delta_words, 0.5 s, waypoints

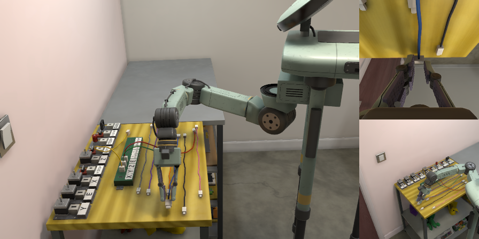R -69 693 942, -2 84 -54, 100 0 -4, 19. Base. Camera 754, -2 42 91, 100 5 0

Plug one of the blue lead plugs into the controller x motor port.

R left 74 up 47 away 28 tipaway 34 tipright 1 close 19 B500500500
